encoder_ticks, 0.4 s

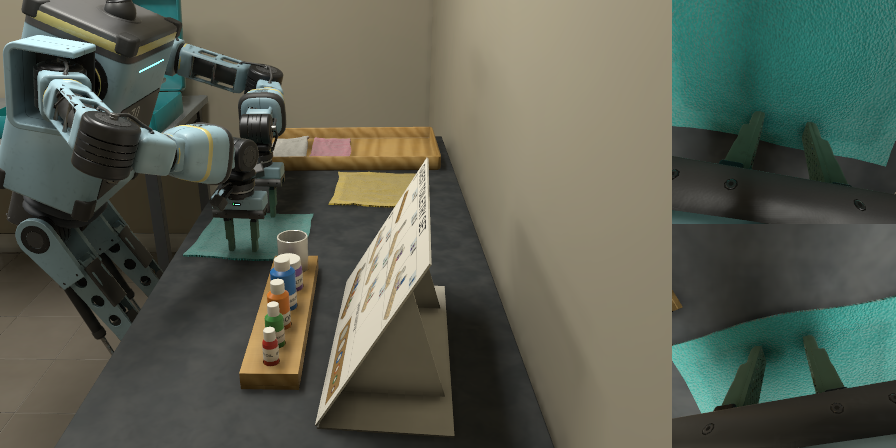R joints 104 57 -103 118 -105 74 -23, 409 -263 22, -1 1 -100, -100 4 1, 41. L joints 98 2 -95 89 74 -83 -5, 415 -71 22, 0 -1 -100, -100 5 0, 41. Torso joints 432. Base. Camera 736 -1515 624, -9 91 -40, 100 9 -2
3229,2697,873,3395,852,2886,1782,41,3161,2072,963,3057,2889,1101,1994,41,432,0,0,2048

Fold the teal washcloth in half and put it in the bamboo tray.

3222,2694,871,3390,845,2881,1782,41,3154,2072,959,3051,2883,1107,1991,41,432,0,0,2048
